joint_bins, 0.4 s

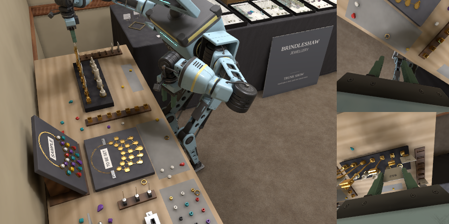R joints 143 49 -102 83 -74 99 -136, 553 -338 246, -2 1 -100, -19 -98 0, 49. L joints 125 73 -80 135 104 -101 73, 348 307 182, -1 0 -100, 16 -99 0, 48. Torso joints 394. Base. Camera 876 1131 1033, -39 -62 -68, -85 52 2

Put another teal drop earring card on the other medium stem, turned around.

124 127 127 129 126 124 129 91 128 128 128 128 128 128 128 110 128 128 128 128
